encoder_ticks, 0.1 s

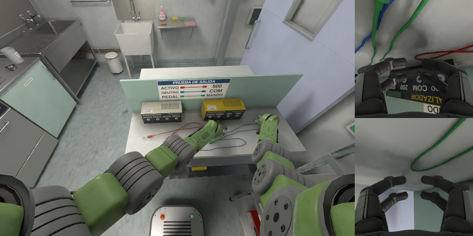R joints 34 45 -2 33 158 40 97, 659 -617 34, 49 -46 -74, 69 72 0, 27, tips 19 -21 131, 18 21 131, -18 21 131, -18 -21 130. L joints -43 58 -11 20 157 30 104, 631 -276 34, 56 -36 -74, 54 84 0, 27, tips 18 21 131, 18 -21 130, -18 -21 131, -18 21 131. Torso joints 847. Base. Head 0 52. Camera 110 -4 807, 61 0 -79, 0 -100 0
2429,2556,2022,2427,3842,2501,3156,27,19,-21,131,18,21,131,-18,21,131,-18,-21,130,1558,2711,1917,2275,3829,2389,3235,27,18,21,131,18,-21,130,-18,-21,131,-18,21,131,847,0,0,2048,2047,2640

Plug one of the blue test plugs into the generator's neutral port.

2429,2562,2019,2420,3842,2497,3158,27,19,-21,130,18,21,131,-18,21,131,-18,-21,130,1558,2719,1913,2266,3827,2384,3240,27,18,21,131,18,-22,130,-18,-21,131,-18,21,131,847,0,0,2048,2047,2640
